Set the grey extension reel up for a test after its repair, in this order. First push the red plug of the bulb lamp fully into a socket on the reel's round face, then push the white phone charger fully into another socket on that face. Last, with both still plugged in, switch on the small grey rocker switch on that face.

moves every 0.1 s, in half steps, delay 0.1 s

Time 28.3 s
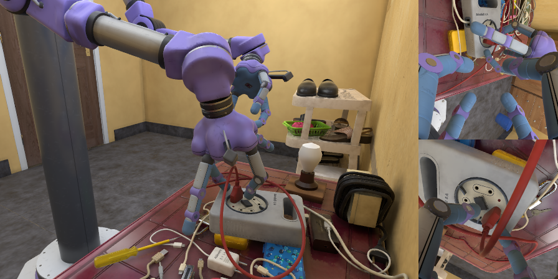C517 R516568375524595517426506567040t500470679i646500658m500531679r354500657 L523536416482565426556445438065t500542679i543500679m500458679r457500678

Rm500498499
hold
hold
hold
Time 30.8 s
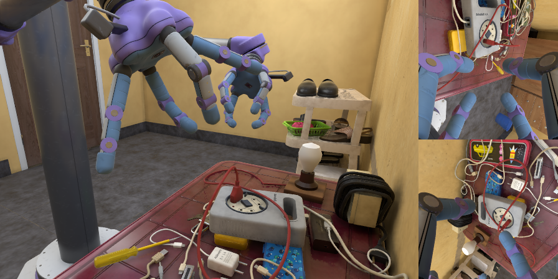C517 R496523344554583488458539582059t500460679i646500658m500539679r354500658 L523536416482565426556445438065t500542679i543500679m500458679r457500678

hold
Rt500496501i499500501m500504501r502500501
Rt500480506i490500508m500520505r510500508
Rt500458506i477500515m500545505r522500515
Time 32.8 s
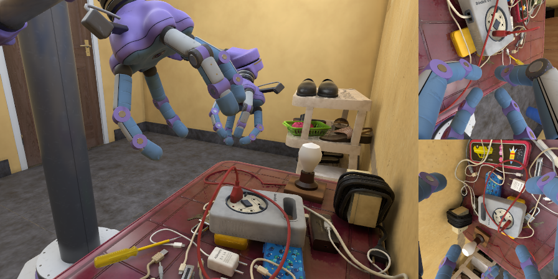C517 R496523344554583488458539582151t500412679i580500679m500582679r418500679 L516551413481570431528437428035t500528678i528500678m500473678r471500678

Rt500508500i488500500m500488500r512500500 L474554489504524476500
Rt500509500i488500500m500489500r512500500 L474552487502524476500
Rt500509500i488500500m500488500r512500500 L476550488502522478500
Rt500509500i488500500m500488500r512500500 L478548490503520480500
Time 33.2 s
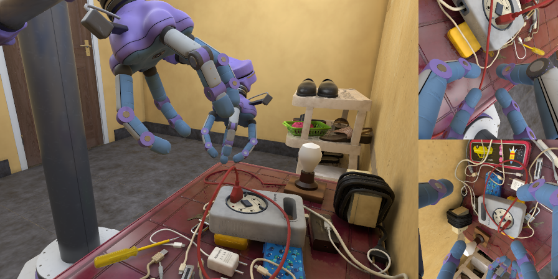C517 R496523344554583488458539582126t500423679i566500679m500569679r433500679 L511563410482574436504435424039t500530679i530500679m500471679r470500678

Rt500512500i488500500m500488500r512500500 L478544490503518480500
Rt500512500i488500500m500488500r512500500 L482540491503516482500
Rt500512500i490500500m500487500r512500500 L483534493502514484500
Rt500512500i495500500m500494500r505500500 L489522495501510490500
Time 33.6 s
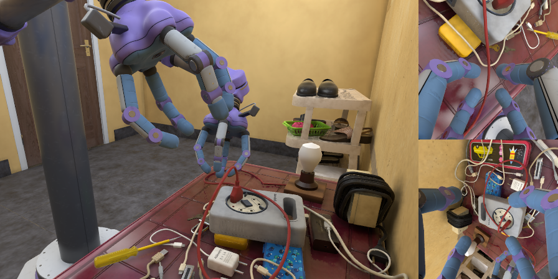C517 R496523344554583488458539582097t500437679i552500679m500554679r447500679 L507572408484578439485437424039t500530679i530500679m500471679r470500678

Rt500512500i497500500m500495500r504500500
Rt500501500i498500500r503500500
Rt500510497i481500494m500480494r520500494
Rt500505500i499500500m500499500r501500500
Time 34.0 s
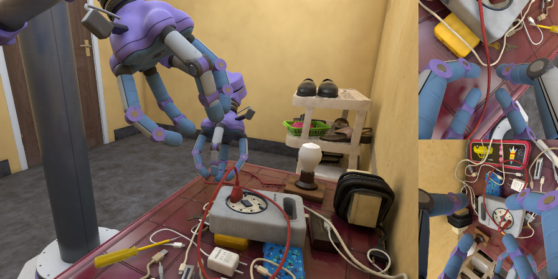C517 R496523344554583488458539582080t500447679i547500679m500547679r454500679 L506574408484578440481438424039t500530679i530500679m500471679r470500678

Rt500513497i486500495m500485495r514500495
Rt500500501i509500502m500509502r491500502 L499502498t500498500i499500500m500501500r501500500
Ri508500502r492500502 L496510491t500497499i495500498m500505498r504500499
Rm500510503 L494520484t500495500i495500500m500505500r504500500
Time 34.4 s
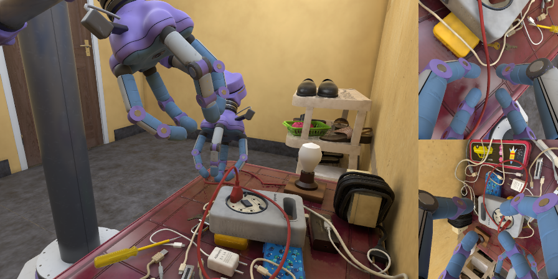C517 R496523344554583488458539582064t500456677i540500677m500540677r460500677 L505574408484578440481438424038t500529679i529500679m500471679r471500678

Rt500498501 L494522482t500496500i496500500m500504500
L498518485t500496501i497500501m500503501r503500501
L498512491t500497500i496500500m500503500r504500500
Lt500499499i498500499m500502499r501500499
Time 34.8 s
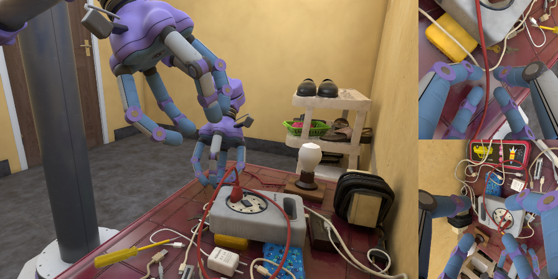C517 R496523344554583488458539582074t500453679i547500678m500546679r453500679 L505579404484578440481438424028t500524679i524500679m500476679r475500679

L500502500t500495498i493500497m500507497r506500497
Lt500499500i499500500m500501500r500500501
Lt500498499i496500499m500504499r504500499
Lt500497501i498500501m500502501r502500501
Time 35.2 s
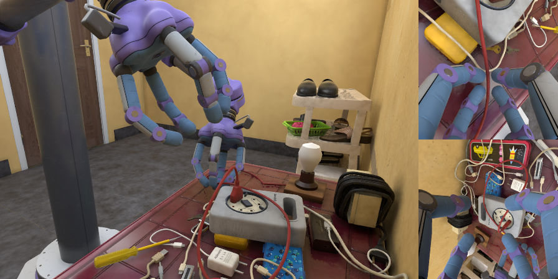C517 R496523344554583488458539582074t500453679i547500678m500546679r453500679 L504579404484578440481438424021t500520678i520500678m500480678r478500678

Lt500497501i497500501m500503501r503500501
Lt500497501i498500501m500503501r503500501
Lt500496500i496500500m500504500r504500500
Lt500495500i495500500m500505500r505500500
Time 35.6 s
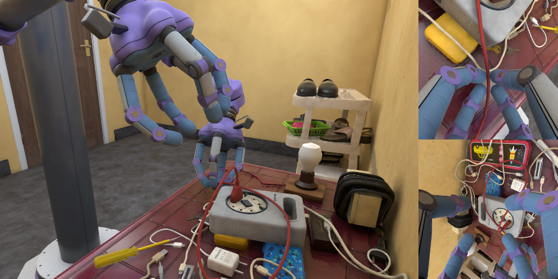C517 R496523344554583488458539582074t500453679i547500678m500546679r453500679 L504579404484578440481438424014t500517679i517500679m500483679r481500679

Lt500495500i495500500r505500500
Lm500504500r505500500
Lt500495498i493500497m500507497r506500497
Lt500491495i488500494m500512494r511500494
Lt500489494i486500492m500514492r513500492
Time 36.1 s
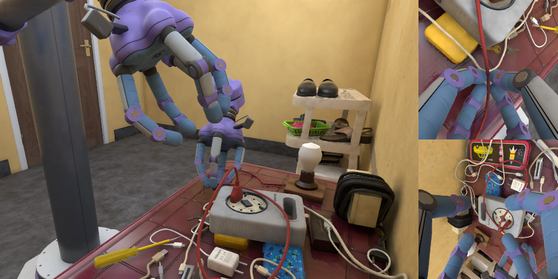C517 R496523344554583488458539582074t500453679i547500678m500546679r453500679 L504579404484578440481438424009t500514680i515499680m499486680r485500680

Lt500491495i488501494m501512494r511500494
Li488501494r512500494
Lt500490495i487501493m501514493r513500493
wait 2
L501480511503504497500i488501493m501512493r512500493
L504462526503506495500t500491495i489501494m501511494r511500494
L504448538504506493500
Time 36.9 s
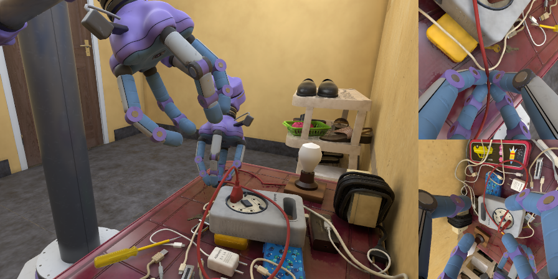C517 R496523344554583488458539582074t500453679i547500678m500546679r453500679 L505576406485579441479439424008t500514680i514499680m499486680r485500679

L506442547506508491500t500492496r510500495
L507438558507510489500r511500494
L507438568507510489500t500491495
L510444581509510490500
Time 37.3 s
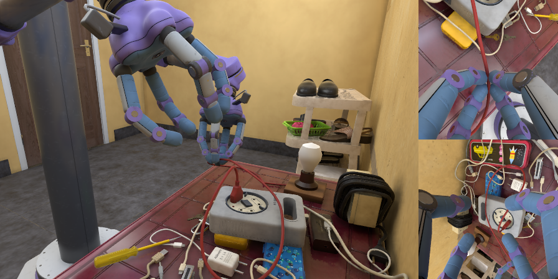C517 R496523344554583488458539582074t500453679i547500678m500546679r453500679 L506564417487583446470444422008t500514680i514499680m499486680r485500679

L511450592509512490500
L512460603509514488500m501512494
L511470608509514488500i488501494
L510480612509512488500i488501493
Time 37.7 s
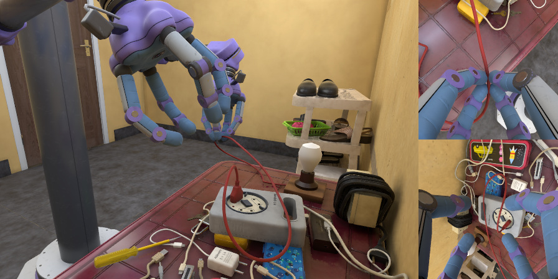C517 R496523344554583488458539582074t500453679i547500678m500546679r453500679 L508554437491587452459453422008t500514680i514499680m499486680r485500679

L511490615509512490500
L510500612509514490500r512500494
L511508606509512488500m501512493
L513518601509512488500t500490495m501513493
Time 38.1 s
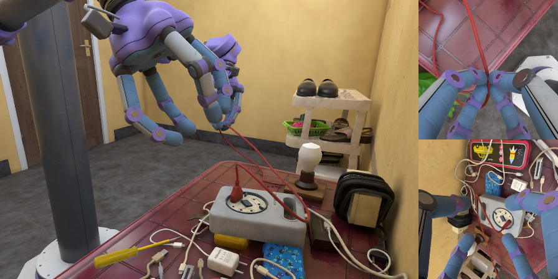C517 R496523344554583488458539582074t500453679i547500678m500546679r453500679 L511553460495591458448462423008t500514680i514499680m499486680r485500679

L515526593507510489500
L515532583507510489500
L516534574507508489500t500491495
L514530564506508491500i488501494m501512494r511500494
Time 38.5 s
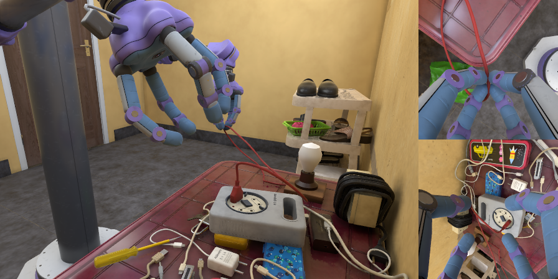C517 R496523344554583488458539582074t500453679i547500678m500546679r453500679 L514559479500593463440470426008t500514680i514499680m499486680r485500679

L512526555506506493500
L508516533
Li489501494
Lt500491496m501511494
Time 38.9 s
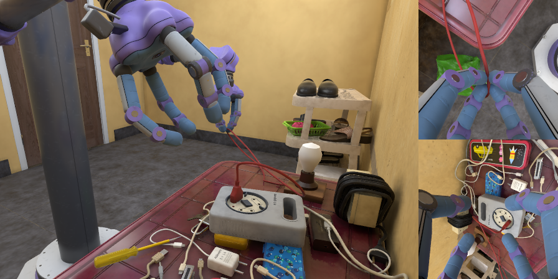C517 R496523344554583488458539582074t500453679i547500678m500546679r453500679 L516563489502594466436475427008t500514680i514499680m499486680r485500679

Lr510500495
Lt500492496
L499510502t500493496i491501495m501509495r509500495
L502532507t500494497i492501496m501508496r507500496
L504556509i493501496m501507496r506500497
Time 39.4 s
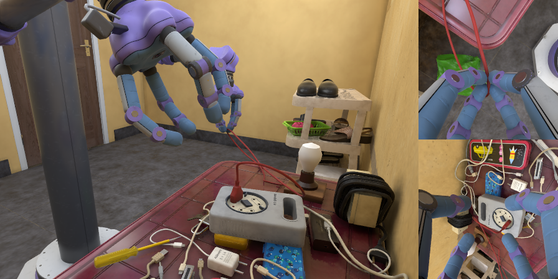C517 R496523344554583488458539582074t500453679i547500678m500546679r453500679 L516564489502594466436475427008t500514680i514499680m499486680r485500679

L505572512r507500497
L505576514i492501496m500508496
L505564512501500498500
L502542507t500495497i493501496m500507496r506500496
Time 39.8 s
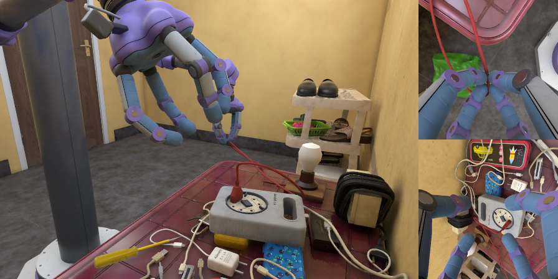C517 R496523344554583488458539582074t500453679i547500678m500546679r453500679 L517578491501594466436475427008t500514680i514499680m500486680r486500679

L499520504t500502498i501501498m500499498r499500498
Lt500511499i510501499m500490499r490500499
Lt500514500i513501500m500486500r487500500
Lt500512500i513501501m499486501r488500501
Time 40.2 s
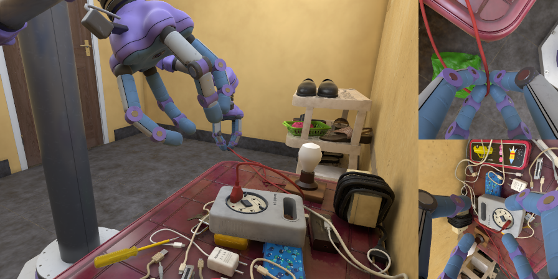C517 R496523344554583488458539582074t500453679i547500678m500546679r453500679 L517583492502594466436475427012t500517678i516499678m501485678r484500678

Lt500505500i507500501m499489501
Lm499493500
Lm499495500
Lm499498500
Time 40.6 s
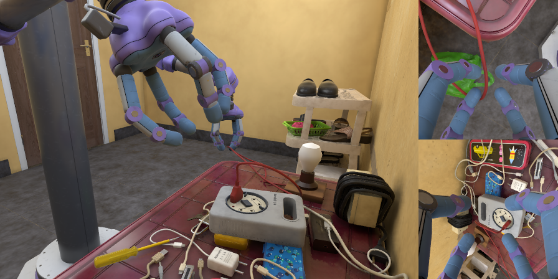C517 R496523344554583488458539582074t500453679i547500678m500546679r453500679 L517583492502594466436475427039t500528679i528500679m500470679r472500679

hold
R502514499 Lm499501501
R511542499 Lm500502501
R519572497 L502486501t500504500i504500500m500498500r496500500
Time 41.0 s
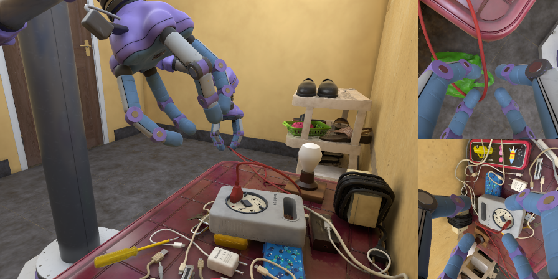C517 R497524344554583488458539582074t500453679i547500678m500546679r453500679 L517583492502594466436475427040t500528679i528500679m500468679r472500679

R526592496500498500500 L502454499
R526604495 L502424492t500503500r497500500
R528612495 L500406484
R528616495 L502398469
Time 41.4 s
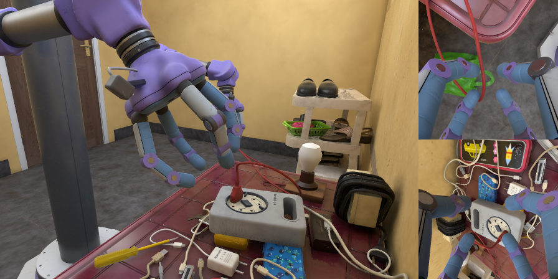C517 R502542343554583489457539581074t500453679i547500678m500546679r453500679 L518575492503594466436476427045t500532679i531500679m500467679r468500679

R528612497 L503396451
R525602498 L503400433
R520586501499502498500 L504408420m500501500
R514562502 L503420418m500502500
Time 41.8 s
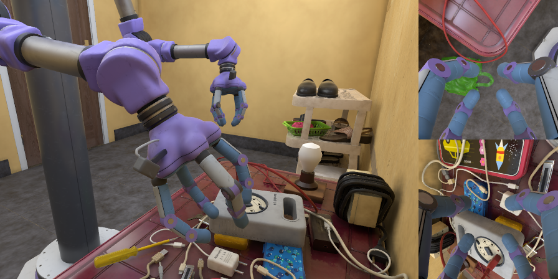C517 R508565342554583489457539582074t500453679i547500678m500546679r453500679 L518553482503594467436476427046t500532679i532500679m500466679r468500679

R508532502 L503432424
L503452443
L501478471
R499500502
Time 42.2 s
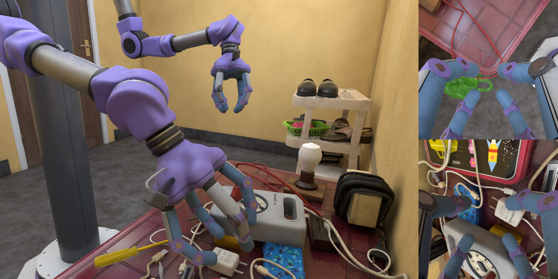C517 R510573343555583488458539582073t500453679i547500678m501546679r453500679 L519539467503594467436476427044t500532679i532500679m500468679r468500679

Rm499501500
hold
hold
Rm498501500 Lt500509503i514500504m500491503r486500505
Lt500533507i550500507m500467507r458500508
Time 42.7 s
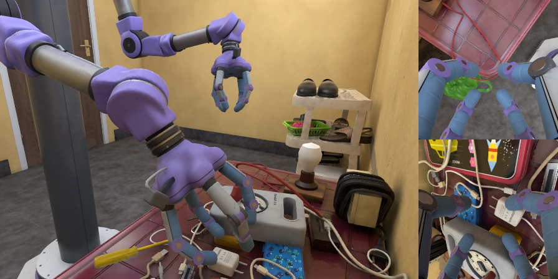C517 R510573343555583488458540582073t500453679i547500678m501546679r453500679 L519538466502594466436475427045t500532679i532500679m500468679r468500679

Lt500556505i578500498m500441504r411500493
Rm499502500 Lt500562497i592500477m500435497r412500481
Lt500543493i559500478m500453493r440500478
Lt500523494
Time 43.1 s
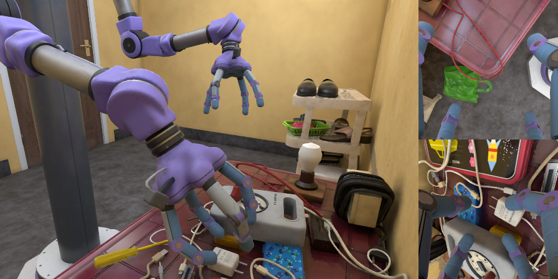C517 R510573343555583488458540581074t500453679i547500678m500547679r453500679 L519538466502594466436475427172t500597683i622500674m500405683r378500674

Rm499501500 Lt500509497i516500488r484500489
Li511500492r489500491
Lt500500499i508500494r492500493
Rt500502500i498500500m499499500r502500500 L500498500t500493501m500505500
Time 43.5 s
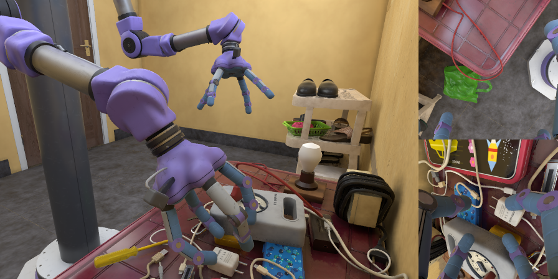C517 R510573343555583488458540582074t500453679i547500678m500547679r453500679 L519538466502594466436475427195t500611679i645500659m500390679r358500661

R500512500500498500500t500503499i496500499m500496499r505500499 L500496494497498503500t500486501m500512500
R502526501t500507498i491500497m500490497r510500497 L499494489494498509500t500488500
R504532501500498500500t500510497i486500496m500485496r515500495 L498492483491496512500t500492499m500510499
R506528502t500509497i488500496m500488496 L497488481488496513500t500495499m500510499
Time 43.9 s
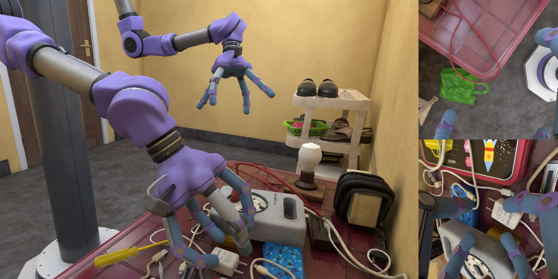C517 R510577343555583489457539581062t500458677i541500677m500540677r460500677 L518538465499593464438471427175t500597679i646500658m500402679r359500662

R502522501t500495502i507500503m500507503r492500503 L495486478485496517500t500495500m500511500
R500516500i511501504m501513504 L494486476485496519500t500494500m500512500
R498514499i513502505m503515506 L495482474482494520500t500493500m500512500
Rt500503501i499501502m501501503r503500501 L495482472482494522500t500492500m500512500
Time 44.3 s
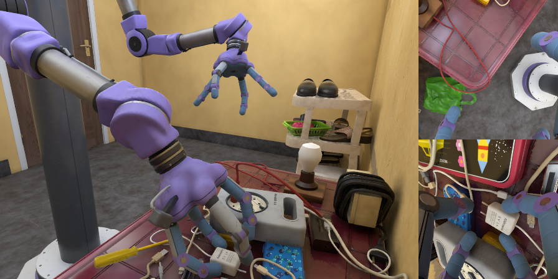C517 R510581343555583489456539581066t500456678i543500679m500542678r458499678 L517534459490588454445456429154t500590679i646500658m500416679r359500662

Rt500512500i488500500m500489500r511501500 L495482472481494524500t500492500m500512500
Rt500509500i490500499m500490499r507501500 L494482469481494524500t500492500m500512500
Rt500504499i492500497m500492497r506501498 L491482471481492524500t500492500m500512500
Rt500504497i490501495m500489495r508500496 L494480469481492526500t500492500m500512500
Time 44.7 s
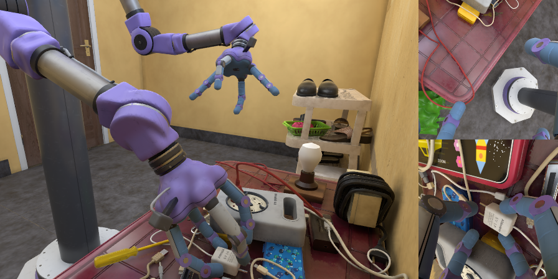C517 R510581343555583489456539581052t500466679i537499680m499538680r465500679 L515530453478578442457439433129t500580679i646500658m500431679r359500662

Rt500507496i485501493m501485493r512500494 L494480469481494526500t500492500m500512500
Rr510500496 L494482469481494526500t500490500m500512500
Ri489503496 L493482471483494526500t500488500m500512500
Rr502500500 L493482471483494526500t500488500m500512500
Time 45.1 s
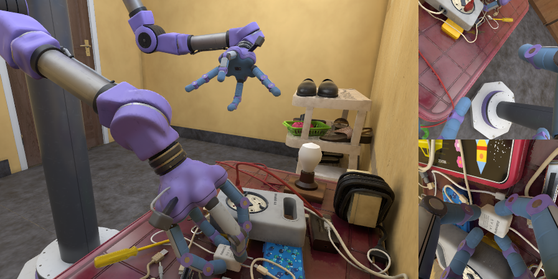C517 R510581343555583489456540581040t500472675i531495676m495532676r477500673 L513526446467564431474424441103t500568679i646500658m500445679r359500662

L493482471483494525500t500488500m500512500
Rm505491497 L491484471484494523500t500488500m500512500
R500494500 L493484473484496523500t500488500m500512500
R499486498 L494484476484496521500t500488500m500513500
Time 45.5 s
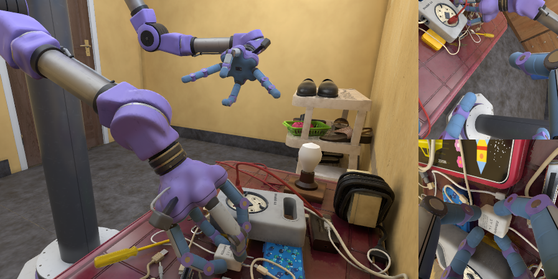C517 R510581343555583489456540581039t500472675i530494676m495532676r477500673 L511521439460549423491414450073t500552679i646500658m500460679r359500662

R497472497 L494486478487496519500t500488500m500506500
R493458496 L493488480489496520500t500488500m500506500
R493442496 L494488482489496518500t500488500
R493434496 L498490485490496514500t500499500m500504499
